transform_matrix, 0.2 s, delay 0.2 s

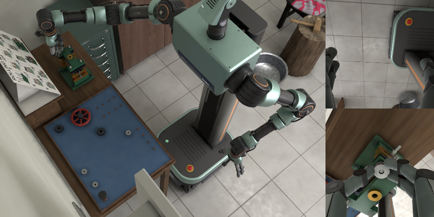R 482 -612 978, 0 1 -100, -74 -68 0, 15, tips 0 -16 145, 12 15 145, -12 18 146. L 93 310 714, 0 0 -100, 0 -100 0, 126, tips 0 75 145, 12 -74 147, -12 -74 147. Base. Camera 757 541 2446, -30 -35 -89, -79 62 2
right matrix: 0.677 -0.736 -0.002 0.482 -0.736 -0.677 0.006 -0.612 -0.006 -0.003 -1.000 0.978; gripper: 0.015; thumb: 0.000 -0.016 0.145; index: 0.012 0.015 0.145; middle: -0.012 0.018 0.146
left matrix: 1.000 0.000 -0.003 0.093 0.000 -1.000 0.000 0.310 -0.003 0.000 -1.000 0.714; gripper: 0.126; thumb: 0.000 0.075 0.145; index: 0.012 -0.074 0.147; middle: -0.012 -0.074 0.147
base: 0.000 0.000 0.000

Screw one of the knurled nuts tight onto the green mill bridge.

right matrix: -0.088 -0.996 -0.003 0.478 -0.996 0.088 0.002 -0.612 -0.002 0.004 -1.000 0.977; gripper: 0.001; thumb: 0.000 0.008 0.132; index: 0.012 0.003 0.140; middle: -0.012 -0.005 0.136
left matrix: 1.000 0.000 -0.001 0.093 0.000 -1.000 0.000 0.309 -0.001 0.000 -1.000 0.714
